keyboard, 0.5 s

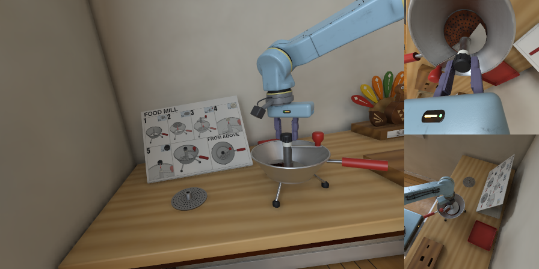R 196 172 495, 0 100 1, -75 -1 66, 30. Camera 338, -4 26 96, 99 17 0

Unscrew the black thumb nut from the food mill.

> a2 s14 q59 x10
